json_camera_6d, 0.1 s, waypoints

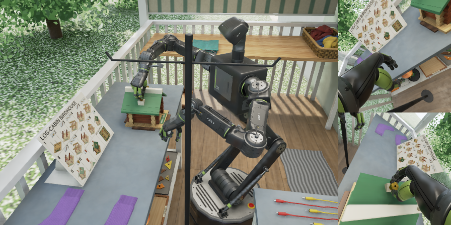R -154 -93 1573, 4 85 52, -50 47 -73, 16, tips 7 32 123, 24 59 124, 6 66 125, -10 42 56, -22 42 51. L 11 127 1334, 2 87 50, 99 7 -15, 37, tips 15 -21 124, 24 -73 125, 7 -73 125, -10 -40 66, -21 -39 60. Base. Camera 942, -3 -85 -53
{"right": {"position": [-0.154, -0.093, 1.573], "rotation": [0.865, 0.229, -0.447, -0.500, 0.465, -0.730], "gripper": 0.016, "thumb": [0.007, 0.032, 0.123], "index": [0.024, 0.059, 0.124], "middle": [0.006, 0.066, 0.125], "ring": [-0.010, 0.042, 0.056], "little": [-0.022, 0.042, 0.051]}, "left": {"position": [0.011, 0.127, 1.334], "rotation": [0.162, -0.492, 0.855, 0.987, 0.068, -0.148], "gripper": 0.037, "thumb": [0.015, -0.021, 0.124], "index": [0.024, -0.073, 0.125], "middle": [0.007, -0.073, 0.125], "ring": [-0.010, -0.040, 0.066], "little": [-0.021, -0.039, 0.060]}, "base": [0.000, 0.000, 0.000]}

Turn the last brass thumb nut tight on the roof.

{"right": {"position": [-0.156, -0.093, 1.573], "rotation": [0.863, 0.237, -0.446, -0.504, 0.461, -0.730], "gripper": 0.002, "thumb": [0.010, 0.038, 0.122], "index": [0.023, 0.057, 0.124], "middle": [0.007, 0.062, 0.124], "ring": [-0.010, 0.042, 0.056], "little": [-0.021, 0.042, 0.051]}, "left": {"position": [0.011, 0.127, 1.334], "rotation": [0.164, -0.501, 0.850, 0.986, 0.066, -0.151], "gripper": 0.038, "thumb": [0.015, -0.021, 0.124], "index": [0.024, -0.073, 0.125], "middle": [0.007, -0.073, 0.125], "ring": [-0.010, -0.040, 0.065], "little": [-0.021, -0.039, 0.060]}, "base": [0.000, 0.000, 0.000]}
